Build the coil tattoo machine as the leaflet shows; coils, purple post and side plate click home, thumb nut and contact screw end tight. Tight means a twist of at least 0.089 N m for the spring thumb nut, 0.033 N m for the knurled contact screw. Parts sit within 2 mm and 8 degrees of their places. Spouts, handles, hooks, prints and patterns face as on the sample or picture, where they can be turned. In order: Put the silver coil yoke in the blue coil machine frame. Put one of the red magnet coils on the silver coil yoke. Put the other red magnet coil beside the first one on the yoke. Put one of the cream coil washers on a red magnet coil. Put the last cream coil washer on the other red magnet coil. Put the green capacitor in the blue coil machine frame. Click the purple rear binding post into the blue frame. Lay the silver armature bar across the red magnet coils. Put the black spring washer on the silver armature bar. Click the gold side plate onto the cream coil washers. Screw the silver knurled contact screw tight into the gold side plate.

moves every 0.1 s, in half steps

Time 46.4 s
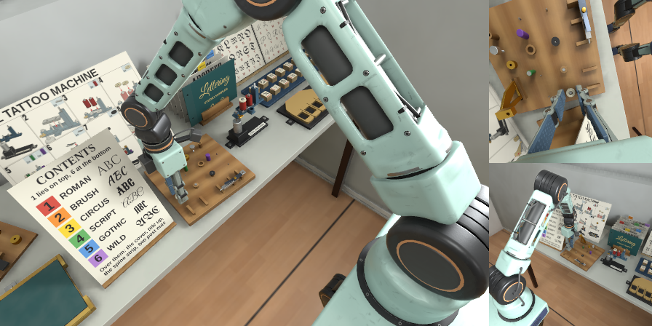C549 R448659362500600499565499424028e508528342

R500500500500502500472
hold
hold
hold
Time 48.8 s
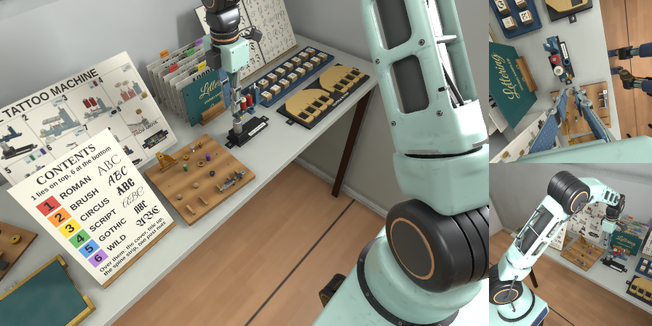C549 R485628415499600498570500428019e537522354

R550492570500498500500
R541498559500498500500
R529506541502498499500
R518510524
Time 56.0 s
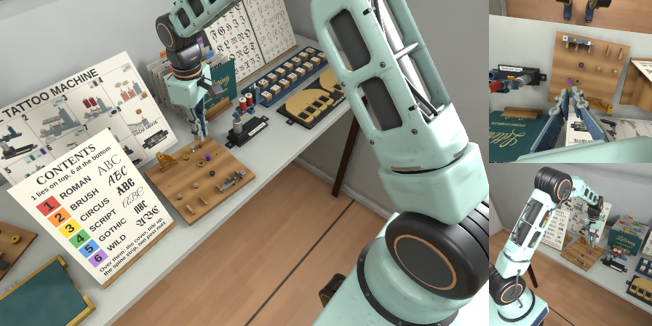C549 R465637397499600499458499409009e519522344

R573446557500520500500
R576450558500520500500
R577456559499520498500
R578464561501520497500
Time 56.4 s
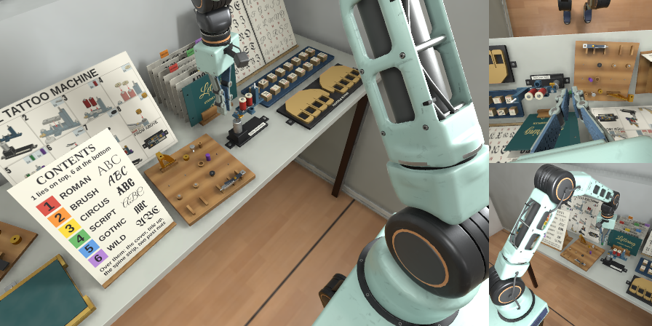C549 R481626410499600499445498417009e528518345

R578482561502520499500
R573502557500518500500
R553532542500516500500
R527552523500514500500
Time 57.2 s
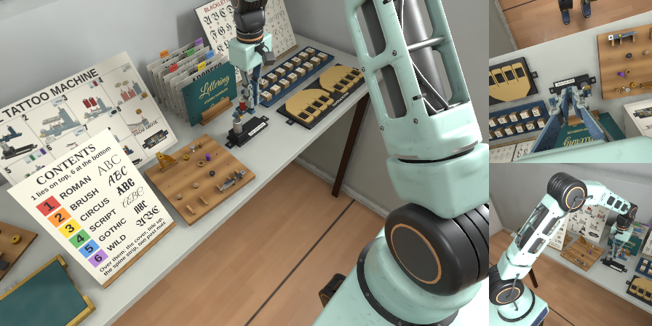C549 R497634422499600499430499429009e532523352

hold
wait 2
R500502500501502502500
R499504498
R499506498501500502500
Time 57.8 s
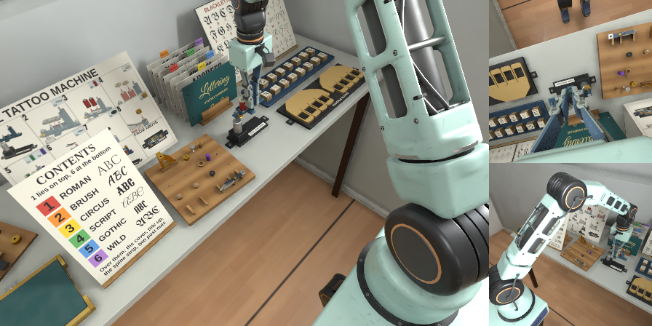C549 R497635422498600500429499429009e532523352

R500508500
R501512502
R500514500
R500510500
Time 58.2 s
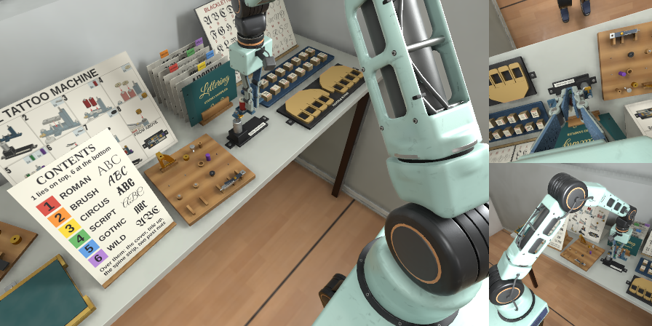C549 R497637422498600500430498429009e532523353

hold
hold
R500500500500500500510
R500500500500500500509
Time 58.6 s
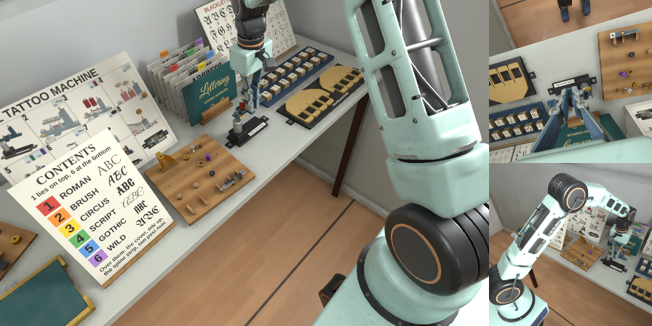C549 R497637422498600500430499429009e532523353

hold
hold
hold
hold
R500484500
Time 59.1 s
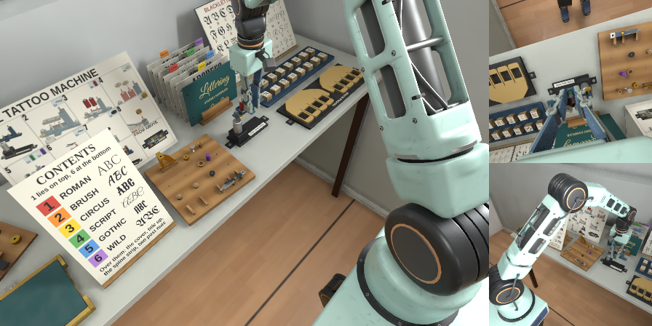C549 R497637422498600500430499429018e532523353

R500468500500496500500
R500452500502486499500
R497450495500476500500
R480464484500470500500
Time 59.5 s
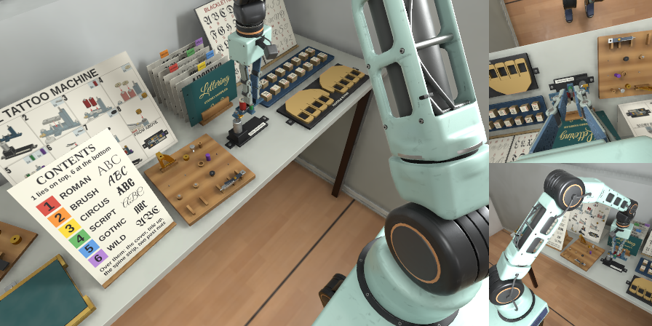C549 R497630422498600501435499424018e533520350

R464490471499468498500
R452508462499468498500
R449520459499468498504
R450526461500466500500
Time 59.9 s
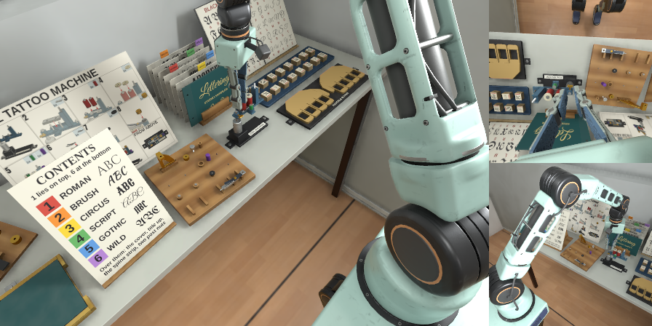C549 R488629414498600500458499409020e531519348

R453528461500466500500
R453530461500466500500
R454534463500466500500
R455536465500468500500
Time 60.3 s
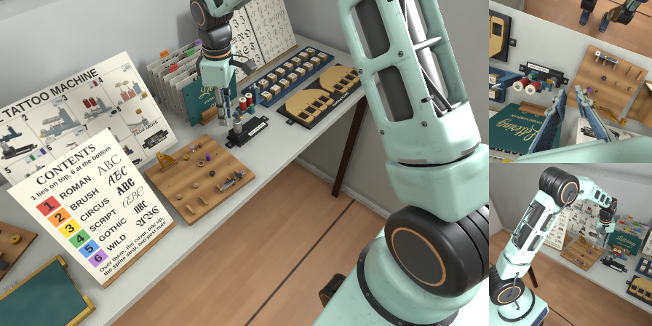C549 R479634407499600499480499402022e527521347

R458538465500468500500
R459542467500466500500
R463544469500466500500
R468548473500468500500
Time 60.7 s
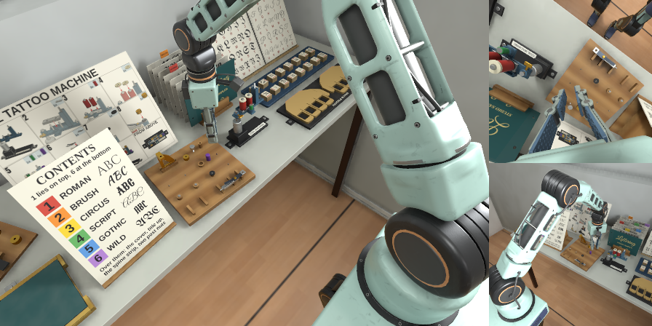C549 R470643400499600499505499400022e522524349

R474546479500472500500
R484540487500478500500
R491528494500484500500
R497514499498492501500
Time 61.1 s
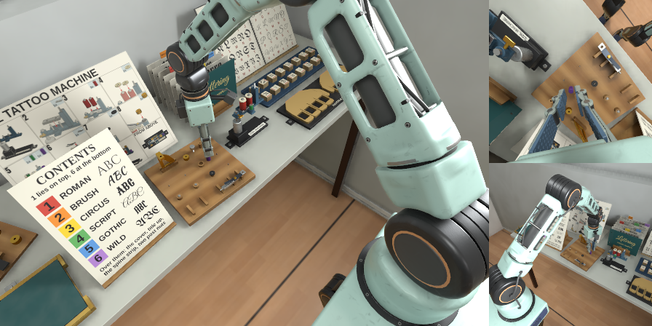C549 R465653395500600499525499403022e519529351

R500504500
hold
hold
R500506500
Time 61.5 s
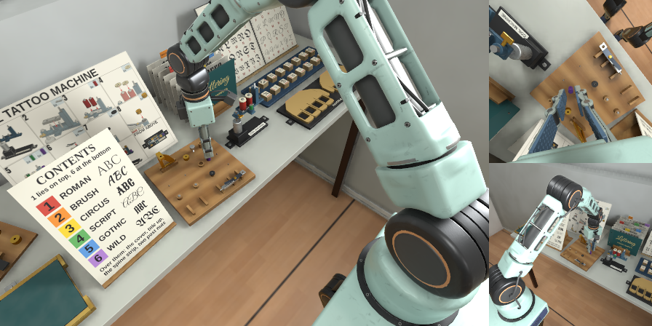C549 R465653395499600498526498404022e519529352

R500514500
R500520500
R500522500
R500518500
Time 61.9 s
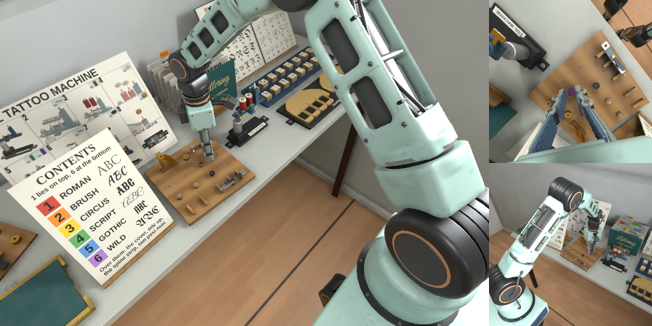C549 R465657395499600498526498404022e518531353

R500514500
hold
R500502500
R500500500500500500478
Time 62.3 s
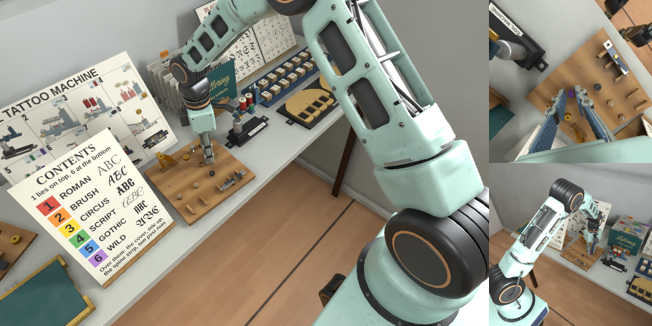C549 R465659395499600498526498404022e517532354

hold
hold
hold
hold
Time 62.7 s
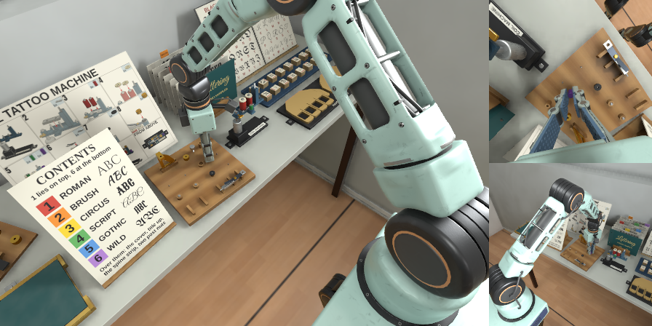C549 R465659395499600498526498404012e517532354

hold
hold
hold
R500482500500498500500
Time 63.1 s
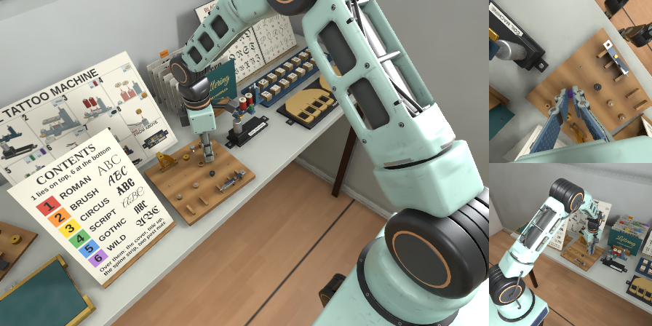C549 R465659395499600498526498404011e517532354

R504464502500496500500
R514446515500492500500
R527434530500488500500
R540426543500484500500
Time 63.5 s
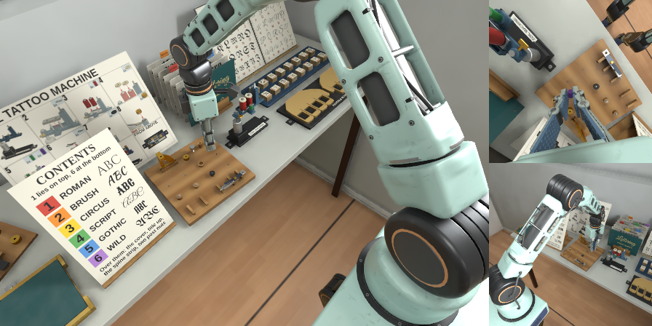C549 R468648399499600499532499405011e522527352

R548428552500484500500
R553430559500484500500
R556432559499482498500
R557436561499482498500
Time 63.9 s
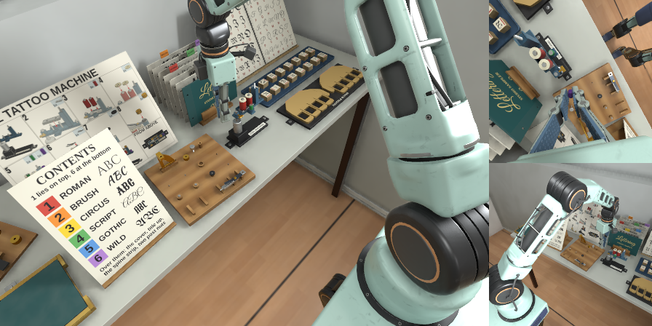C549 R477634409499600499543499410011e532523352

R558440563500482500500
R560444566500482500500
R563448567502482499500
R566460572502482499500
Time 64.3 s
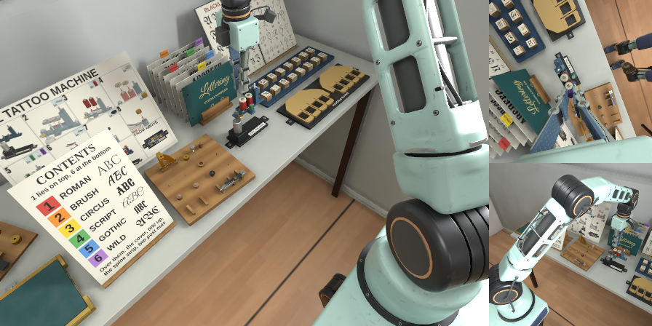C549 R490621423499600498555499416011e539524356

R565478570500484500500
R549516554500486500500
R530550535502486499500
R511568517502486499500
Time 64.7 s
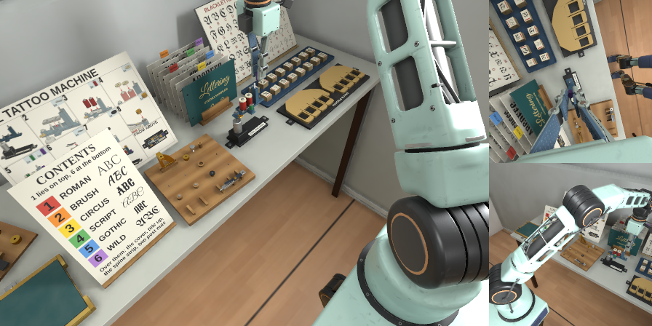C549 R503622437499600498565499424011e543530362

R501570504502488499500
R500554500502490499500
R500534500500494500500
R499518498
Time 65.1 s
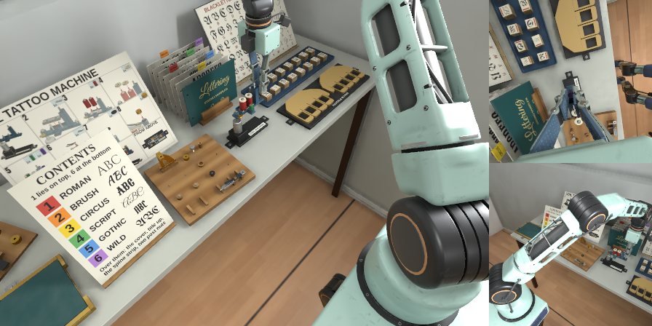C549 R503633437500600499571499429011e543534365

hold
hold
hold
R501502502
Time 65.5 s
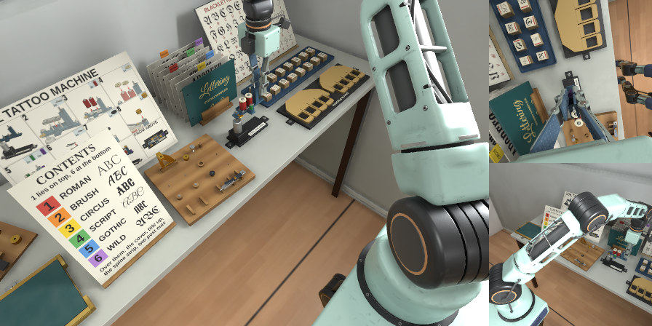C549 R503635437499600498571499430011e543535365

R501504502
R500506500
R500508500
R500512500
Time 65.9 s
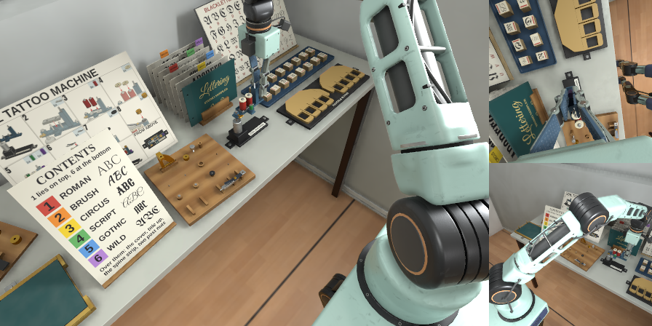C549 R503636437499600498571499429011e543535366

R500516500
R500520500
R500522500
R500528500e507510507
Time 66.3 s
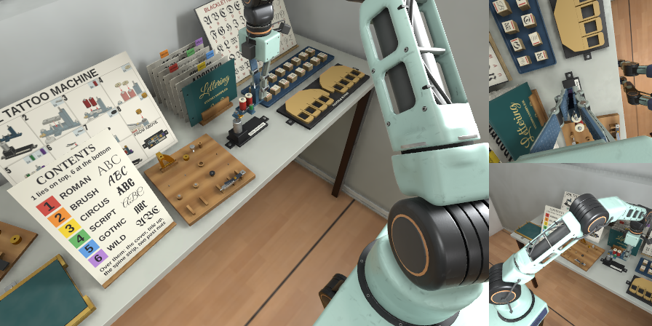C549 R503638437499600499571500429011e543536366

R500538500
R500540500
hold
hold
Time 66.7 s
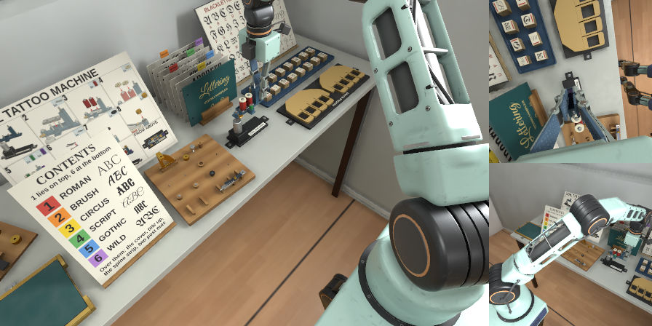C549 R503638437499600499571500429011e544537367

R500522500
R500508500
R500502500
R500496500
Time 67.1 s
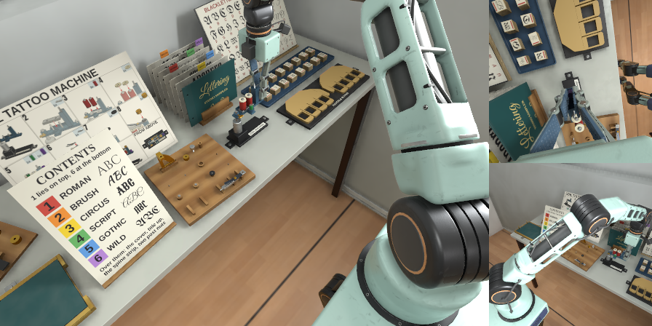C549 R503638437499600498571499429011e544536367

hold
hold
R500496500500498500510
R500496500500498500508
